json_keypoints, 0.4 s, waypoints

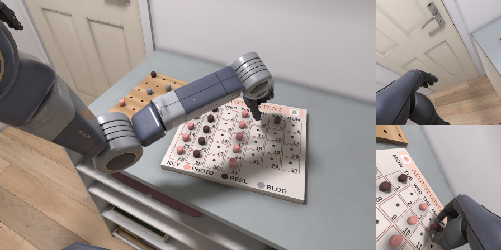R 508 -531 838, 3 -29 -96, 100 9 0, 6, tips 15 30 124, 16 58 125, 7 45 63, -10 43 55, -22 42 50. L 514 207 1006, 0 0 -100, -100 0 0, 96, tips 15 12 123, 21 -106 124, 4 -106 125, -13 -107 122, -28 -104 102. Base. Camera -80 -486 1353, 69 18 -70, 23 -97 -3
{"right": {"points": [504.4, -496.2, 952.3, 494.6, -532.3, 837.5, 520.5, -530.0, 837.6], "thumb": [15.5, 30.4, 123.9], "index": [15.8, 58.2, 125.3], "middle": [6.8, 44.6, 63.0], "ring": [-10.0, 43.4, 55.4], "little": [-21.9, 41.6, 50.4]}, "left": {"points": [514.5, 206.9, 1126.0, 456.3, 206.9, 1006.1, 572.3, 206.9, 1005.9], "thumb": [15.0, 12.0, 123.1], "index": [21.1, -105.7, 124.2], "middle": [4.0, -106.2, 125.3], "ring": [-12.6, -106.9, 121.5], "little": [-28.2, -104.4, 102.2]}, "base": [0.0, 0.0, 0.000]}

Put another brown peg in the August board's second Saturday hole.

{"right": {"points": [488.6, -554.1, 945.1, 482.8, -590.1, 830.4, 502.7, -587.8, 830.4], "thumb": [17.0, 46.3, 118.9], "index": [18.8, 41.9, 119.0], "middle": [6.8, 44.6, 62.8], "ring": [-10.4, 42.8, 55.6], "little": [-21.5, 41.6, 50.4]}, "left": {"points": [514.4, 206.6, 1126.1, 456.2, 206.5, 1006.2, 572.2, 206.6, 1006.0]}}
